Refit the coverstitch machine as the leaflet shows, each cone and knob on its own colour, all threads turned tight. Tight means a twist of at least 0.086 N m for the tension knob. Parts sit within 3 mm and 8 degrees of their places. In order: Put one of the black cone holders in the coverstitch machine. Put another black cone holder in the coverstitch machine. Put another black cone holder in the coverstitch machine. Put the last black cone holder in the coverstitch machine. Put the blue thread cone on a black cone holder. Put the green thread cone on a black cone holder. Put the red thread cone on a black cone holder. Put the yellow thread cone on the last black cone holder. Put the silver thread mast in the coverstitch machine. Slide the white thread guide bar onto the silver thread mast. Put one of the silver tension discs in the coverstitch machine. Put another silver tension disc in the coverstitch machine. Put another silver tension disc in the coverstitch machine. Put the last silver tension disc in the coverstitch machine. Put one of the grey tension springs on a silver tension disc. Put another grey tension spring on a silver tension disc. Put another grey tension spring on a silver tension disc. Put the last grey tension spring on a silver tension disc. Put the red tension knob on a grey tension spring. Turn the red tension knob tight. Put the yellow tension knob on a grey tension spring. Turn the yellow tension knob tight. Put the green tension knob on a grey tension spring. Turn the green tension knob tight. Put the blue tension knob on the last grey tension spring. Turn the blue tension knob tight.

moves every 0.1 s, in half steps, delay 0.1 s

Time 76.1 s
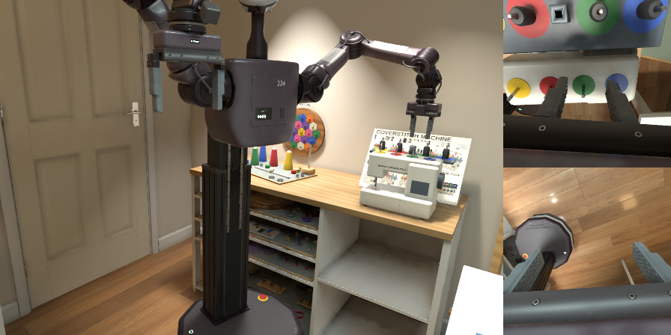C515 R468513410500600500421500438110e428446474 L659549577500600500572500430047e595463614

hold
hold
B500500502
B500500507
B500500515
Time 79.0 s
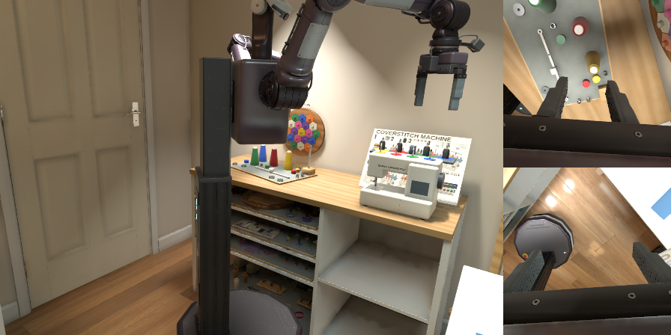C515 R618513480500600500529500404110e542446465 L531549719500600499591500542047e475463673

B499500542
B499500535
B500500528
B500500521
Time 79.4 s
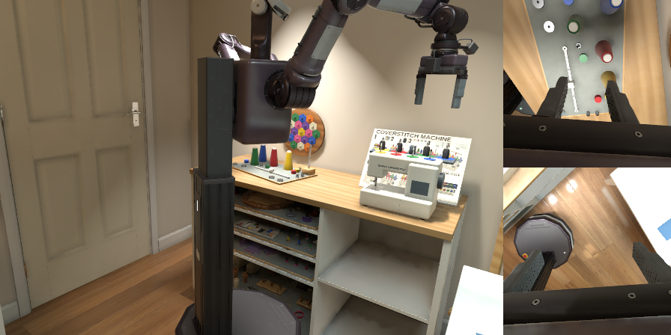C515 R625513494500600500539500408110e552446471 L514549722501600500586500551047e462463670

B500500513
hold
hold
hold
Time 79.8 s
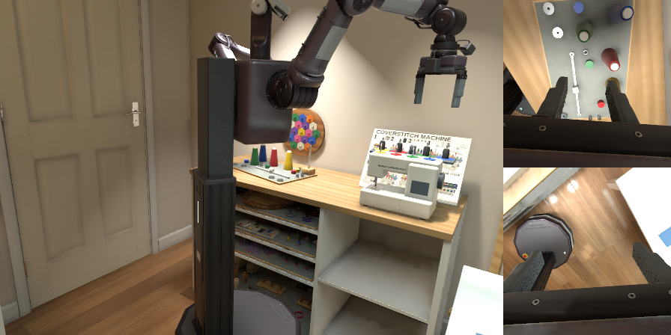C515 R626513496500600500540500408110e554446473 L512549722500600500585500552047e459463669

hold
hold
hold
L500510514
L504526531
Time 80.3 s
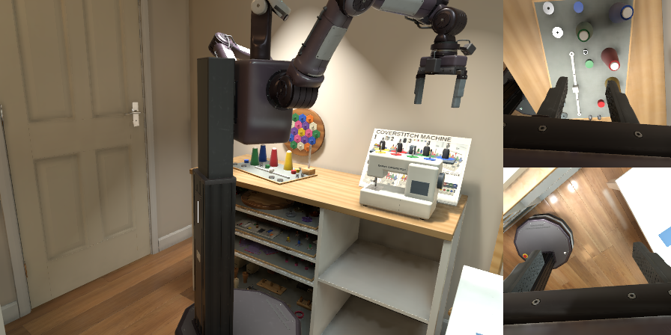C515 R626513495500600500540500408110e554446473 L512550723500600500585500552047e460463670

L510544552
L513556570
L514564578
L515566576
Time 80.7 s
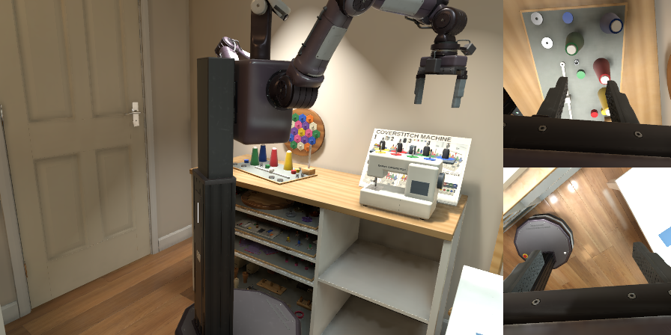C515 R626513496500600500540500408110e554446473 L514560735500600499585500552047e472470678

L512574566502500500500
L509580554
L506578535
L504570519
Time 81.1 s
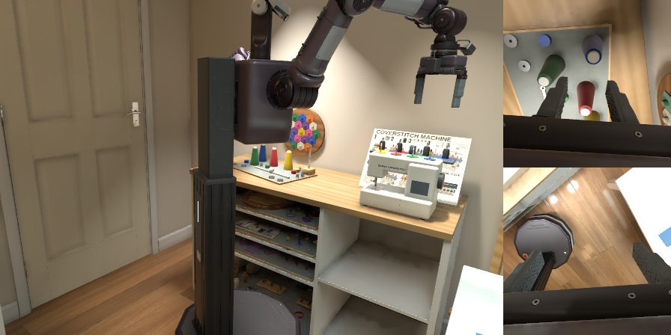C515 R626513496500600500540500408110e554446472 L517577750499600499585501552047e485482684

L501550506
L500530500
L500512498
hold
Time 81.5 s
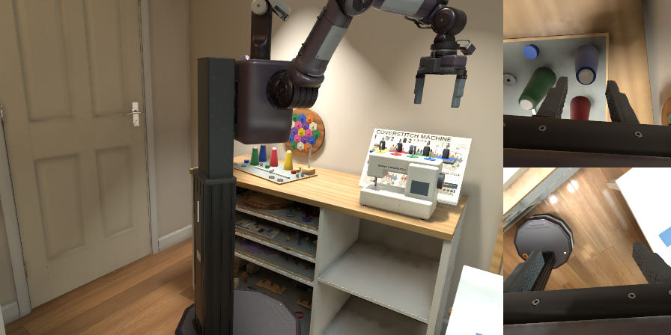C515 R626513496500600500540500408110e554446472 L517588752500600500585500552047e487486686

hold
L499514496
L499530496
L497536496
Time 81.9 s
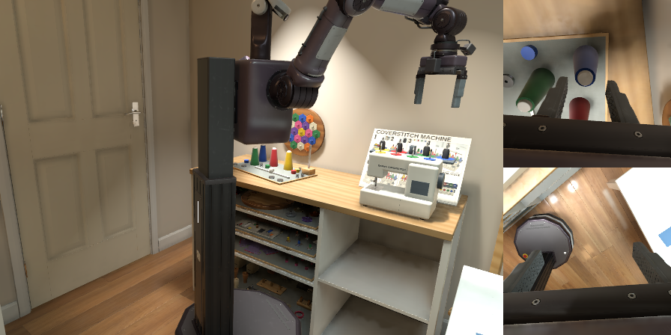C515 R626513496500600500540500408110e554446473 L517591751500600500585500552047e488488686

L498534498
L498528498
L499522496
L499516496
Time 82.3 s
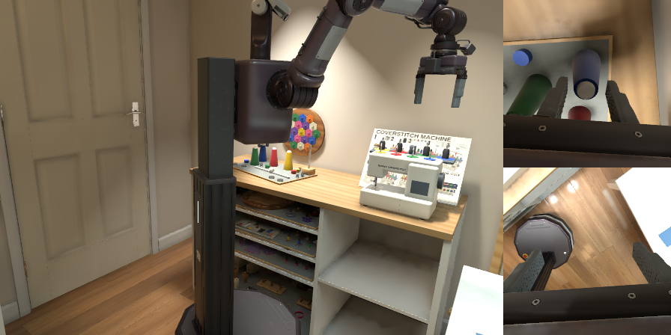C515 R626513496500600500540500408110e554446473 L517598751500600500585500552047e489492687

L498510498
L498504498
hold
hold
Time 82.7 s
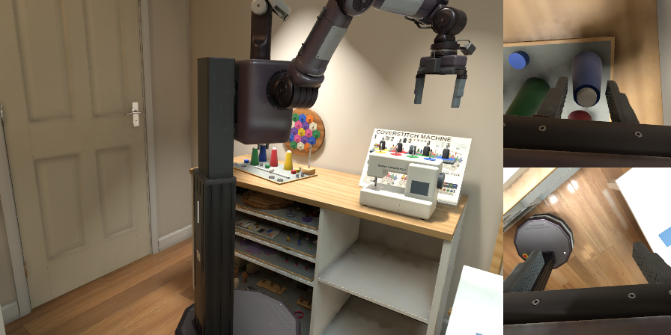C515 R626513496500600500540500408110e554446473 L517600751500600500585500552047e489493687

L500496496500500500497
hold
hold
hold
L498498498502500500497
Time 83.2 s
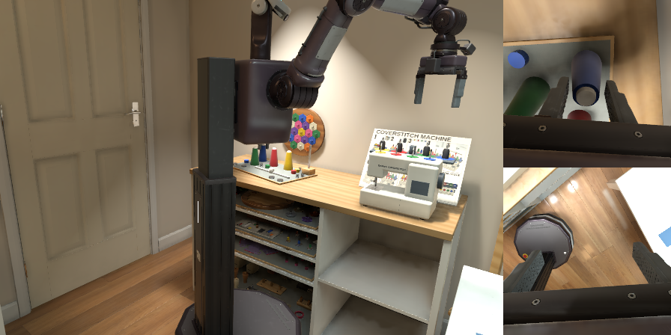C515 R626513496500600500540500408110e554446473 L517600751500600500585500552044e489493687

hold
L498496498500500500497
L498496498
L498498498500500500497
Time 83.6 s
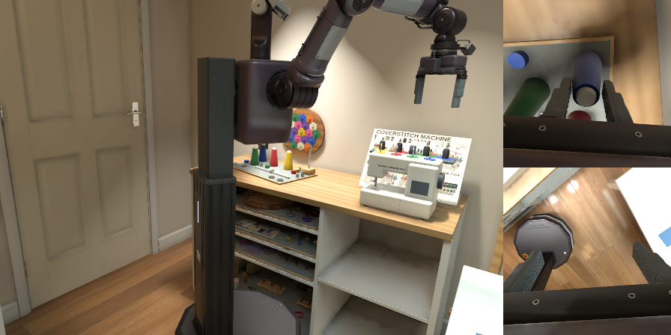C515 R626513496500600500540500408110e554446473 L517600751500600500585500552038e489493687

hold
L498498498500500500497
hold
L499494496500500500497
L499476496
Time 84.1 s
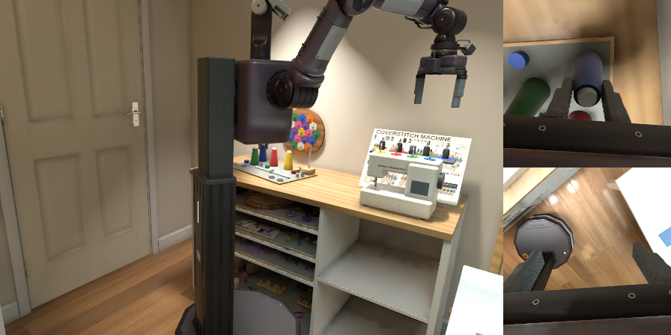C515 R626513496500600500540500408110e554446473 L517600751500600500585500552034e489493687

L500454496
L501426490
L502402484
L503392476
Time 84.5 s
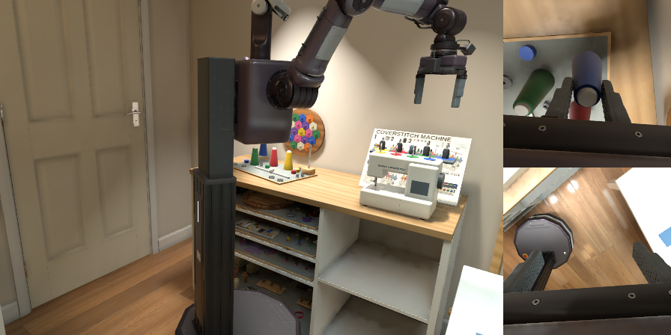C515 R626513496500600500540500408110e554446473 L518582749500600500585500552034e485484685

L506392468
L509394461
L510398453
L510400449
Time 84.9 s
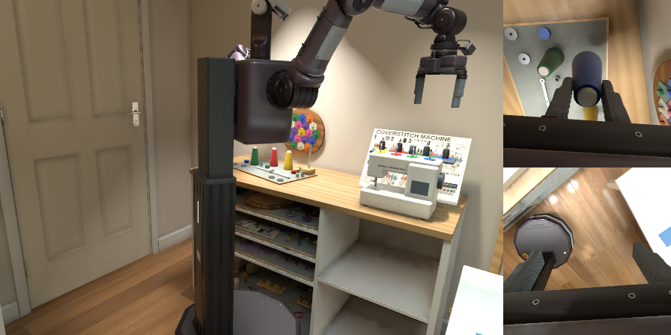C515 R626513496500600500540500408110e554446473 L520560741500600500585500552034e479471680

L510400449
L512400449
L512404449e499448462
L510414453e505448458
